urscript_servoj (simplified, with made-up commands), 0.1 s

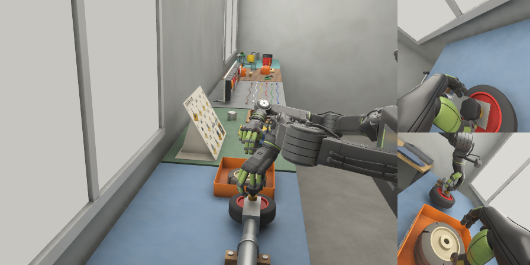R joints 47 62 -32 72 126 -84 -74, 490 -349 127, 11 41 -90, 23 88 43, 59, tips 15 10 124, 23 84 125, 7 84 125, -10 40 66, -21 39 60. L joints 100 0 -99 89 72 -106 130, 474 -28 121, 0 0 -100, -71 -70 0, 55, tips 16 -10 124, 24 -80 125, 6 -80 125, -10 -41 66, -21 -39 60. Torso joints 397. Base. Camera 451 1068 652, 17 -94 -30, -98 -18 1
right: servoj([0.8285, 1.0792, -0.5518, 1.2642, 2.1956, -1.4675, -1.2910])
right: rq_move(97)
right: set_thumb([0.015, 0.010, 0.124])
right: set_index([0.023, 0.084, 0.125])
right: set_middle([0.007, 0.084, 0.125])
right: set_ring([-0.010, 0.040, 0.066])
right: set_little([-0.021, 0.039, 0.060])
left: servoj([1.7429, 0.0059, -1.7229, 1.5552, 1.2591, -1.8541, 2.2670])
left: rq_move(110)
left: set_thumb([0.016, -0.010, 0.124])
left: set_index([0.024, -0.080, 0.125])
left: set_middle([0.006, -0.080, 0.125])
left: set_ring([-0.010, -0.041, 0.066])
left: set_little([-0.021, -0.039, 0.060])
set_torso([0.397])
set_base([0.000, 0.000, 0.0000])

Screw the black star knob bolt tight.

right: servoj([0.8312, 1.0777, -0.5528, 1.2636, 2.1938, -1.4682, -1.2888])
right: set_middle([0.007, 0.085, 0.125])
right: set_ring([-0.010, 0.041, 0.065])
right: set_little([-0.021, 0.039, 0.059])
left: servoj([1.7959, 0.0709, -1.7861, 1.6132, 1.2997, -1.7919, 2.2713])
left: rq_move(146)
left: set_thumb([0.015, -0.014, 0.124])
set_base([0.000, 0.000, -0.0001])
